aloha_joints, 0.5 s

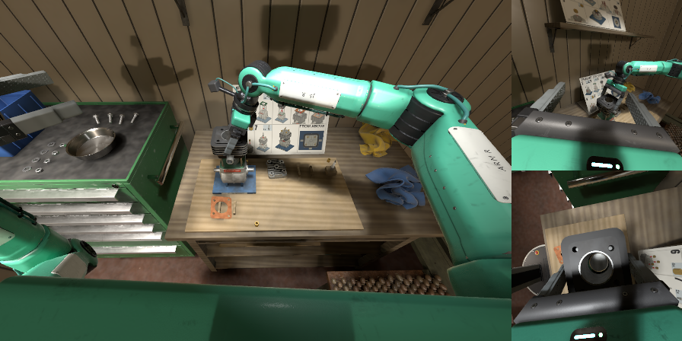R joints 90 14 -88 86 -81 70 -22, 593 108 237, -2 40 -92, 100 6 0, 100. L joints 26 34 44 140 -89 91 -4, 416 352 480, 79 -61 -7, -61 -78 -10, 110. Torso joints 654. Base. Head 2 50. Camera 133 5 639, 63 3 -77, 4 -100 0
[0.452, 0.588, 0.766, 2.451, -1.556, 1.582, -0.070, 1.00, 1.578, 0.238, -1.536, 1.507, -1.420, 1.218, -0.384, 0.91, 0.654, 0.000, 0.000, 0.000, 0.041, 0.878]

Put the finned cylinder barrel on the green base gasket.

[0.451, 0.588, 0.768, 2.452, -1.555, 1.583, -0.070, 1.00, 1.520, 0.240, -1.569, 1.509, -1.469, 1.168, -0.393, 0.82, 0.654, 0.000, 0.000, 0.000, 0.041, 0.878]
